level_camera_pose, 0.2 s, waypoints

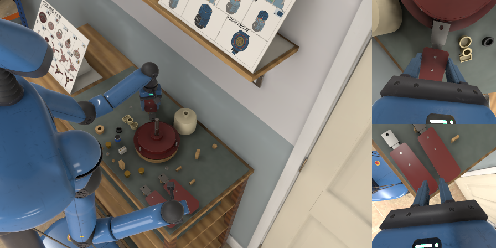R 52 1396 706, 9 88 47, 93 -25 27, 28. L -78 1394 1224, 0 100 0, -98 0 -21, 59. Base. Camera 2284, 5 78 63, 100 -6 0
R513849426509588547593475527028 L481849556500600500402500479059 B500500500

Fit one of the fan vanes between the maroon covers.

L481849556500600500402500479049
